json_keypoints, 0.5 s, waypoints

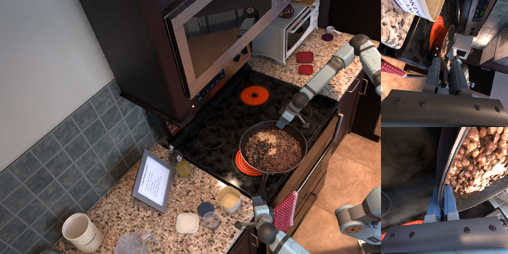R 486 -512 46, 55 5 -83, 49 79 37, 5. L 700 -61 123, 5 -95 -30, -5 -30 95, 19. Camera 792 646 1450, 8 -66 -74, -98 8 -18
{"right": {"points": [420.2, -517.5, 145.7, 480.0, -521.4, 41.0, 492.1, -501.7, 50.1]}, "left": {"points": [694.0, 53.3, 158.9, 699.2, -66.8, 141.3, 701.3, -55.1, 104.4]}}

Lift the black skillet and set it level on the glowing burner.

{"right": {"points": [420.3, -524.2, 170.8, 481.3, -526.1, 67.0, 491.1, -510.1, 74.4]}, "left": {"points": [692.5, 48.0, 183.5, 698.2, -69.3, 157.0, 699.3, -63.2, 138.0]}}
